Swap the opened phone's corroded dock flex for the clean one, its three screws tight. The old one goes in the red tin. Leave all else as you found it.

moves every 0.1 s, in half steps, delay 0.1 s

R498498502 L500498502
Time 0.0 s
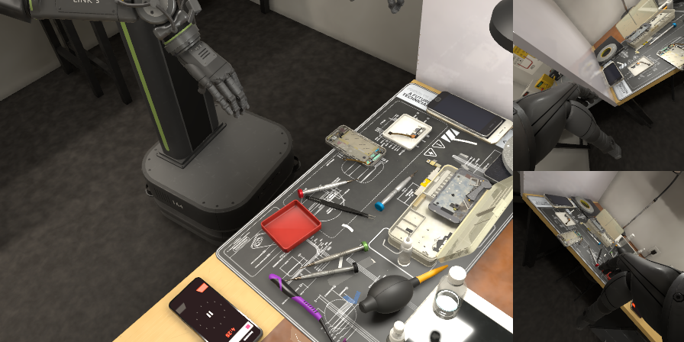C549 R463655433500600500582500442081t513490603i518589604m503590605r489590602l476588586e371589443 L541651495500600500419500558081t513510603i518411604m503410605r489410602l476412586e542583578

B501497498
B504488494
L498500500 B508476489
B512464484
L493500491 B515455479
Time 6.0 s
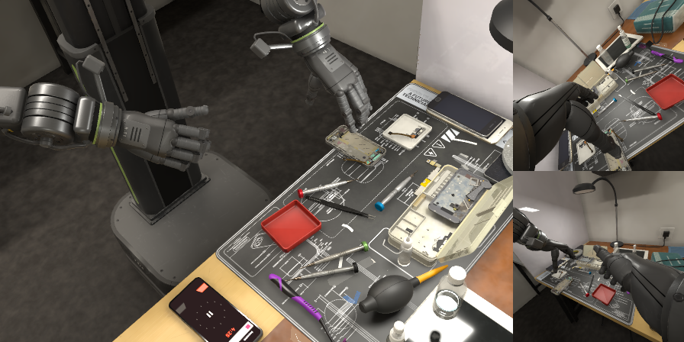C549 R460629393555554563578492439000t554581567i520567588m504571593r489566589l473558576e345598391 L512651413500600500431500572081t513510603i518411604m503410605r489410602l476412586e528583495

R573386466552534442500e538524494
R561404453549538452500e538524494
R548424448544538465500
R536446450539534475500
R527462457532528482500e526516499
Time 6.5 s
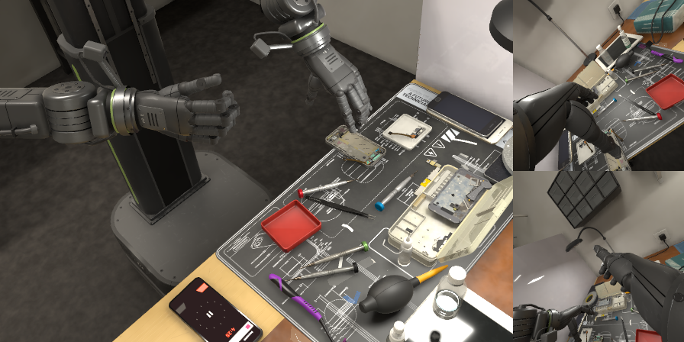C549 R473610385580513558559492420000t554581567i520567588m504571593r489566589l473558576e351601389 L512651413500600500431500572081t513510603i518411604m503410605r489410602l476412586e528583495

R518476468523522489500e520514502
R512486481513514494500e514510500
R505494491e510506499
Re506504499
hold
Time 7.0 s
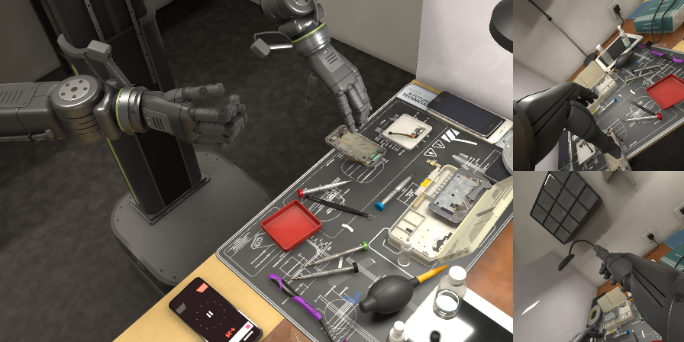C549 R477605379587501549549500413000t554581567i520567588m504571593r489566589l473558576e354603389 L512651413500600500431500572081t513510603i518411604m503410605r489410602l476412586e528583495

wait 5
R498498504
hold
hold
hold
hold
Li499500500m500506500r500501500
Li498500500m500528495r500517501l501507503
Li496500500m501547477r501544489l503531505
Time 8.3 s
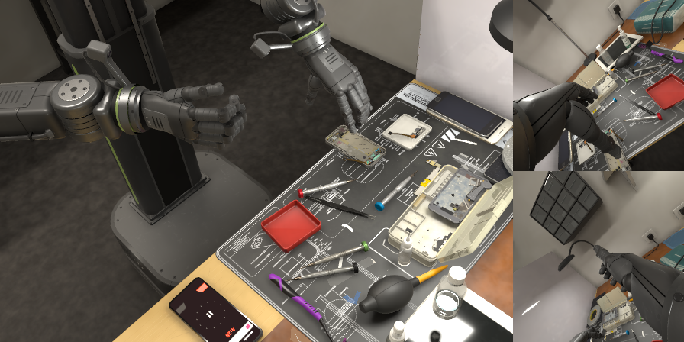C549 R477605379587501549549500413000t554581567i520567588m504571593r489566589l473558576e354603389 L512651413500600500431500572081t513510603i518411604m503411605r489410602l476412586e528583495

Li496500500m502544463r502554464l506551489
Lm502526466r502539455l505547465
Lr501515467l504525461
Lm500502493l501506475
Lm500501495l500499491
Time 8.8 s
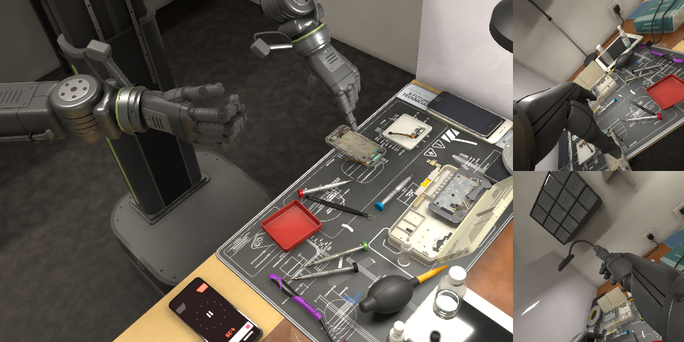C549 R477605379587501549549500413000t554581567i520567588m504571593r489566589l473558576e354603389 L512651413500600500431500572060t513511603i513412604m505463568r491467561l483468560e528583495

Lm500500496r500500498l500500497
L498496498500504500500
L492490487502514502500e494514501
L487480473504526504500r500500498l500500499e489532505
L488470463504538504500e483548510
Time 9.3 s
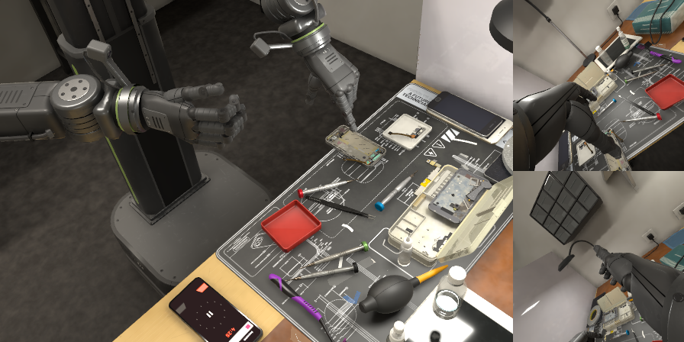C549 R477605379587501549549500413000t554581567i520567588m504571593r489566589l473558576e354603389 L511651412500600501432499574060t513511603i513412604m505463562r491467558l482468551e528583495

L498462462502546504500e478556515
L512460464498548500500r500499499e476560521
L525462473494546499500e474556523
L530470484494538497500e478548521
L527480493494526497500e484532516
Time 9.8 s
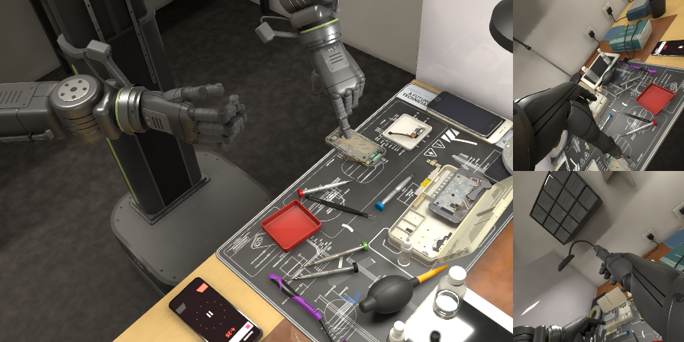C549 R477605379587501549549500413000t554581567i520567588m504571593r489566589l473558576e354603389 L511643404498600503459497591060t513511603i513412604m505463562r491466556l482467550e524595498

L518490498e491520509
hold
hold
L498498502
hold
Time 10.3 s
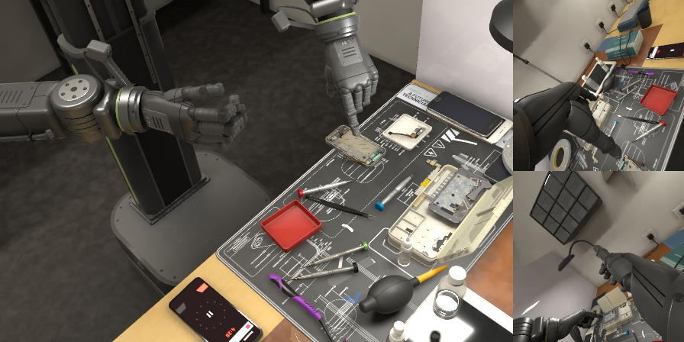C549 R477605379587501549549500413000t554581567i520567588m504571593r489566589l473558576e354603389 L515641403500600500469500595060t513511603i513412604m505463562r491466556l482467550e522599500

hold
hold
hold
L498498504
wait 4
R498504504 L500504502
R498516504e502516500 L500516502e500516498
R500532502e502534498 L498532502e500534498
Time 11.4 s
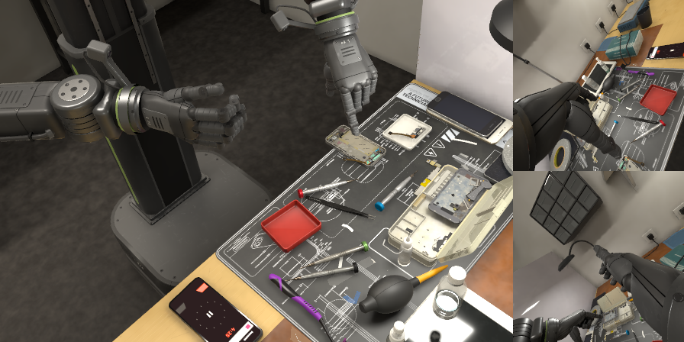C549 R477605379587501549549500413000t554581567i520567588m504571593r489566589l473558576e354604389 L515641403500600500469500595060t513511603i513412604m505463562r491466556l482467550e522599500

R500550502502500500500e504550500 L498548502e500550500
R500562502e503562506 L500562502e498558500
R498562502e503564508 L500564502e496558500
R498558502e503560506 L498558502e498556500
R498552502e502554500 L498550502e500552498
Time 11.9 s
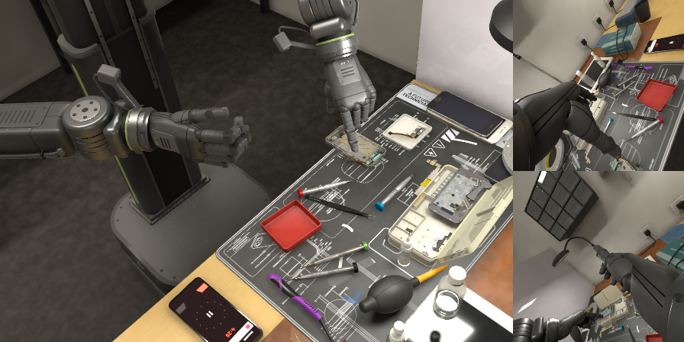C549 R477616379587500549549500413000t554581567i520567588m504571593r489566589l473558576e354614390 L515652403500600500469500595060t513511603i513412604m505463562r491466556l482467550e521609500

R500552502e502554500 L498550502e500552498
R500550502e502552498 L500550502e500552498
R500548502e502552498 L500550502e500552498
R498550502e502552498 L500552502e500552498
R498550502e502552498 L500550502e500552498
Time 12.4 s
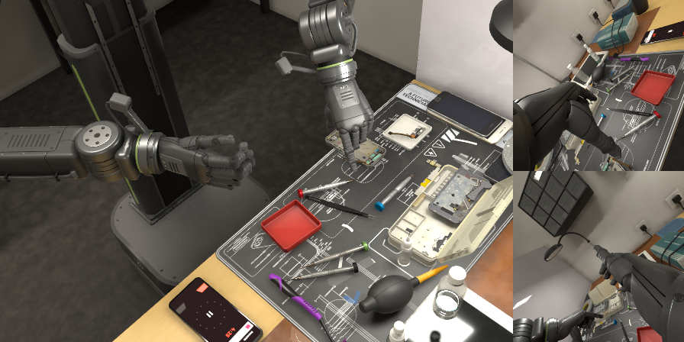C549 R477627379587500549549500413000t554581567i520567588m504571593r489566589l473558576e354625390 L515663403500600500469500595060t513511603i513412604m505463562r491466556l482467550e521620500

R498544502e501546494 L500544502e502550498
R500530502e501534488 L498530502e504540498
Re501516490 Le502524498
hold
hold
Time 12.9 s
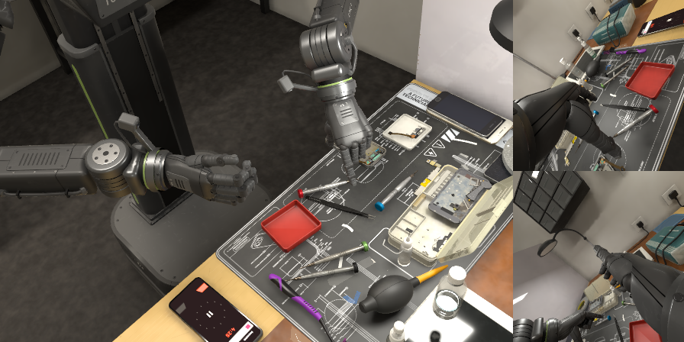C549 R477636379587500549549501413000t554581567i520567588m504571593r489566589l473558576e354634389 L515671403500600500469500595060t513511603i513412604m505463562r491466556l482467550e522629500

hold
L500500502
hold
R498500502i500496498m500496498r500496498l501496499 Lt500498501i500502501
Ri499489494m500488494r501489493l502491495 Lt500493501i500507500
Ri499490494m500488493r501489493l501491494 Lt500490499i500512494
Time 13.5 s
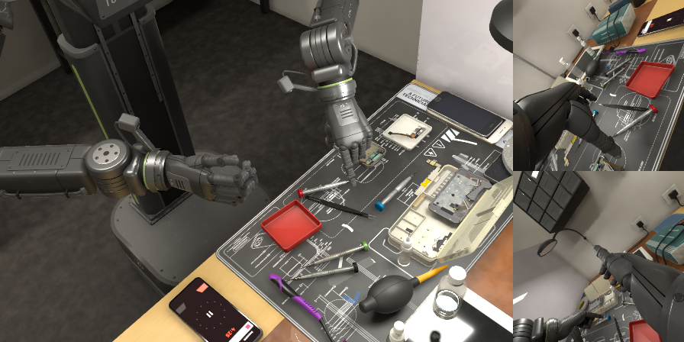C549 R477636379587500549549500413000t554581567i520565587m504568592r489564588l474556576e354634389 L515671403500600500469500595059t513510603i513413605m505463562r491466556l482467550e522630500

Ri499490493m500489493r501490493l501492494 Lt500488494i500513490
Ri500492492m500491492r500491492l501494493 Li500511487
Ri500497497m500496497r500496496l500497497 Li500510491
Ri500499499m500498498l500499499 Li501510496
Rt499500500i500498498m500498498r500499498l500499499 Lt499505492i501510499
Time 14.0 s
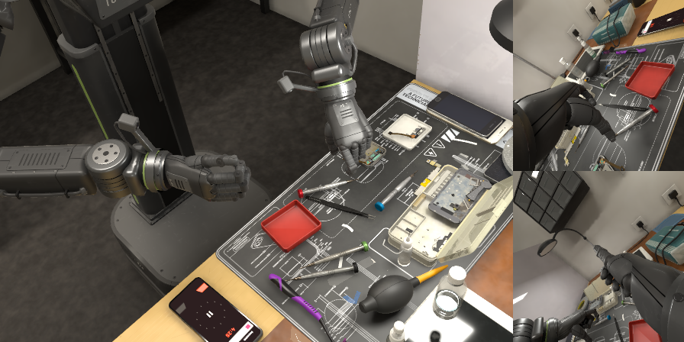C549 R477636379587500549549500413000t554581567i519552578m504553582r490550577l475545567e354634389 L515671403500600500469500595031t513492607i513433592m505463562r491466556l482467550e522630500

Ri500498498r500498498 Lt499500488i501505500
Ri500498498m500498497r500498498 Lt500492491i501505500
Rt499501500i500498498m500498497r500498498l500499499 Lt500489493i500503500
Rt497501499m500498498l500499499 Lt500490496
Rt501500500m500499499l500499498 Lt501493499
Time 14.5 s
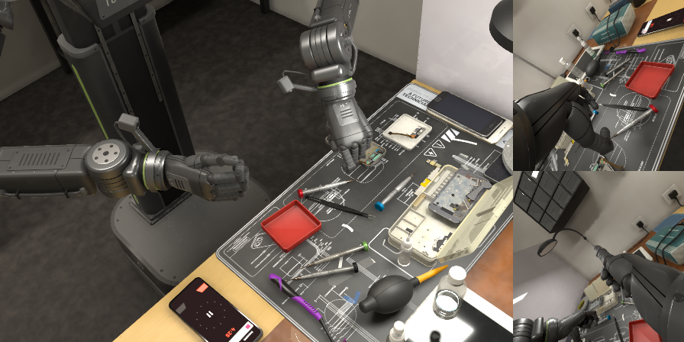C549 R477636379587500549549500413000t553581567i519550575m504551578r490548575l475544566e354634389 L515671403500600500469500595021t513487591i514442592m505463562r491466556l482467550e522630500

Lt500497500
Lt500498500
Lt500497500
Rt500499500 Lt500500499i500502499
Rt501499500 Lt501497499i501505499m500500499r500500499l500500499
Rt500499500 Lt501498500i500501500m501500500r501500500l501500500
Lt500496499i500502499m500500499r500500499
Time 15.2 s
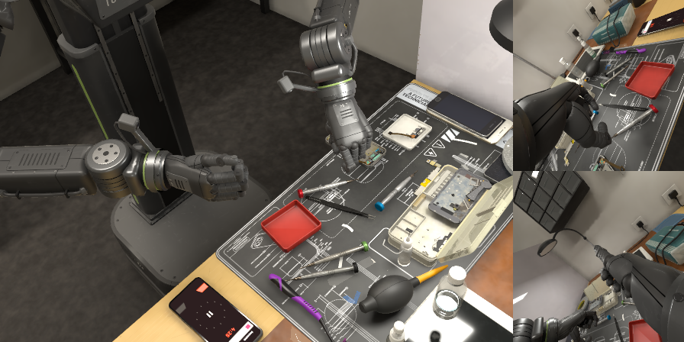C549 R477636379587500549549500413000t554580567i519549574m504550578r490547574l475543564e354634389 L515671403500600500469500595014t514480590i514444591m505463562r491466555l482467550e522630500

Lt500499500i499497500m500500501r500500501
hold
hold
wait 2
Rt500501500
hold
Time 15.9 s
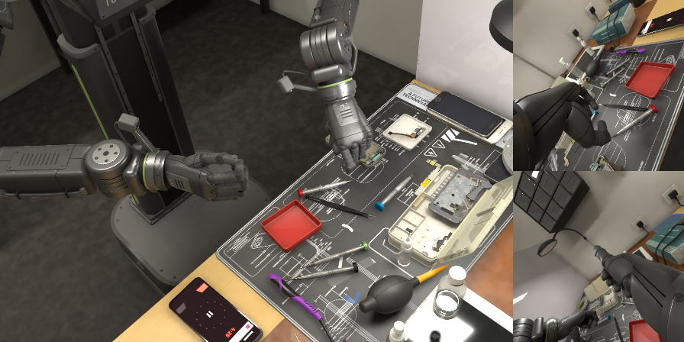C549 R477636379587500549549500413000t554580567i519549574m504550578r490547574l475543564e354634389 L515671403500600500469500595012t514478590i514443591m505463563r492466556l483467550e522630500

hold
L495526507500504500500
L491552509500508500500
L489576509500508500500
L491582509500506500500
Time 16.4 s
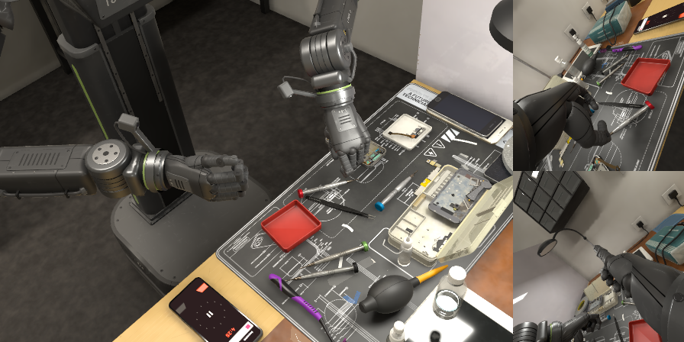C549 R477636379587500549549500413000t554581567i519549574m504550578r490547574l475543564e354634389 L514677404500600500472500596012t514478590i514443591m505463563r492466556l483467550e521631501

L495572507
L496558504
L498540502
L500530502
L500516502
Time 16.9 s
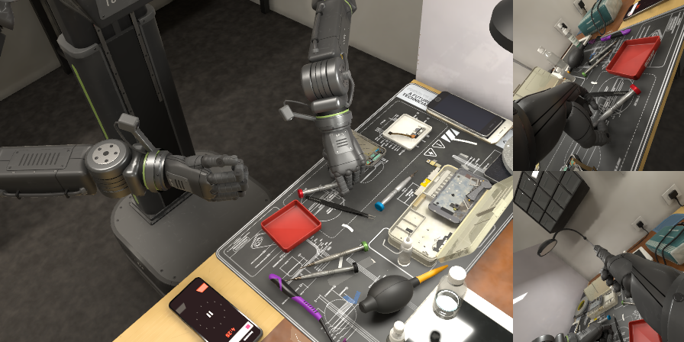C549 R477636379587500549549500413000t554581567i519549574m504550578r490547574l475543564e354634389 L513690405500600500474500596012t514478590i514443591m505463563r492466556l483467550e517636501

hold
hold
hold
Lt500496501i500504501
hold
Lt500496500
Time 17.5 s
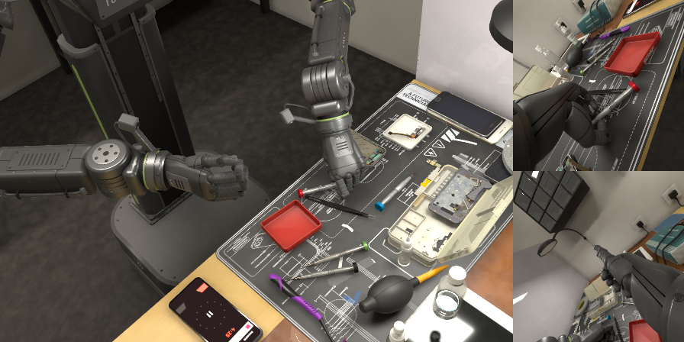C549 R477636379587500549549500413000t554581567i519549574m504550578r490547574l475543564e354634389 L514692405500600500474500596010t514477591i514444591m505463563r492466556l483467550e517637501

Li501505500
Lt501498500i501505500
Li501505500
Lt500498500i500505500
Lt500498500i500505500
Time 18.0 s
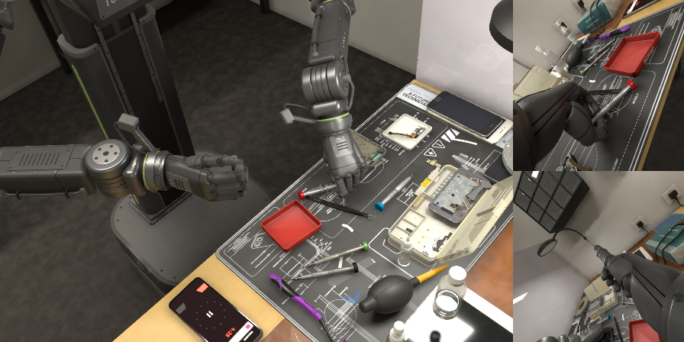C549 R477636379587500549549500413000t554581567i519549574m504550578r490547574l475543564e354634389 L514692405500600500473500596004t515473591i515450592m505463563r492466556l483467550e517637501

Lt500498500
Lt500497500
Lt500499499i500502499r500500499
Lt500497498i501504498m500500498r500500498l500500498
Lt500496497i501505497m500500497r500500497
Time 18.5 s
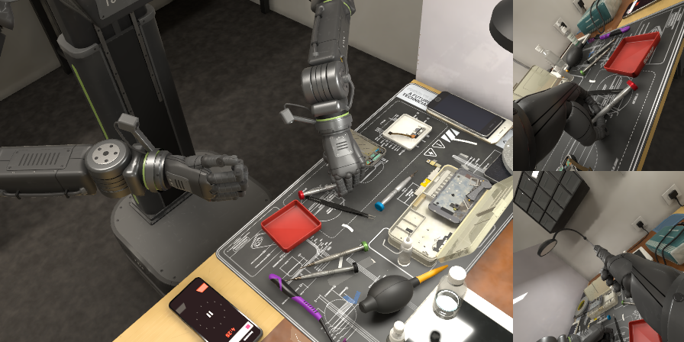C549 R477636379587500549549500413000t554581567i519549574m504550578r490547574l475543564e354634389 L514692405500600500473500596001t515471591i515452592m505463563r492466556l483467550e517637501

Lt501495498i501505498
Lm500500497r500500498l501500498
Lm500500497r500500498
Li501505498r500500498l501500498
Lm500500497r500500498l500500498
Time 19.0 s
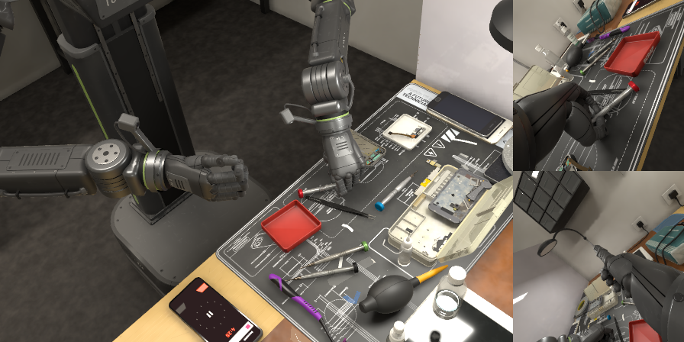C549 R477636379587500549549500413000t554581567i519549574m504550578r490547574l475543564e354634389 L514692405500600500473500596000t515471590i516453591m505463558r492466552l483467547e517637501

L498498502
L498492502m500500497r500500498l500500498
L498482502
L500468502
L500454502m500499498r500499498l500499499
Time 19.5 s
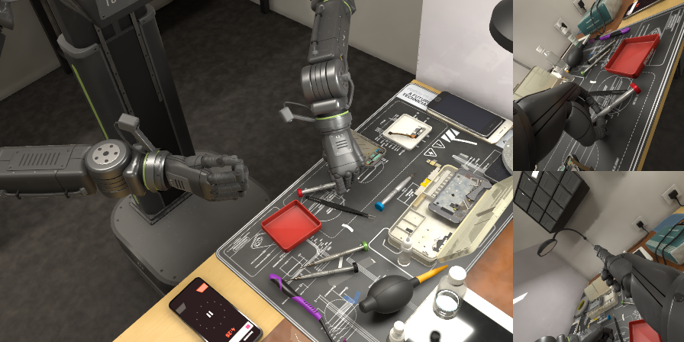C549 R477636379587500549549500413000t554581567i519549574m504550578r490547574l475543564e354634389 L513690405500600500474500596000t515471590i516454591m505463554r492467550l482467544e517637501

L500430500
L500406502e528462497
L500386502
L500382502
L500412502t501495498r499499499l500499499
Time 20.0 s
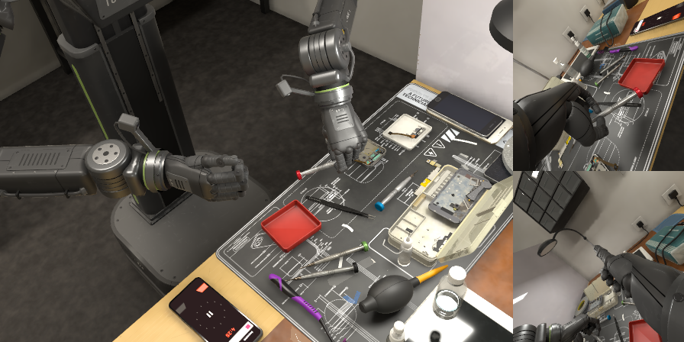C549 R477636379587500549549500413000t554581567i519549574m504550578r490547574l475543564e354634389 L514673405500600500473500596000t515471590i516454591m505462553r492466548l482466544e521631502

L498452502
hold
hold
hold
L502498504497502506500
L504498504492504515500
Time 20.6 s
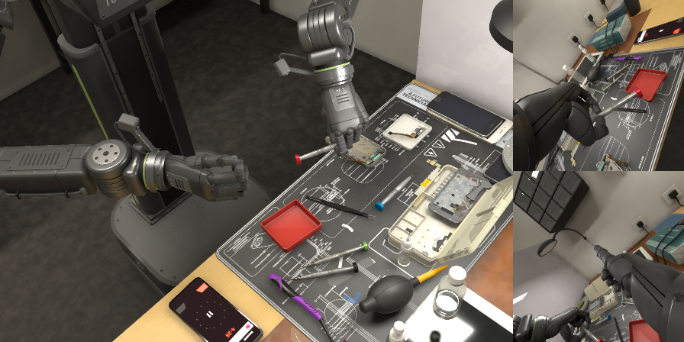C549 R477636379587500549549500413000t554581567i519549574m504550578r490547574l475543564e354634389 L513664405500600500473500596000t515471590i516454591m505462553r491465547l482465543e524627501

L509498507487504526500
L511496509482506534500
L511498511480504538500
L513498511478502541500
L513498511477500541500
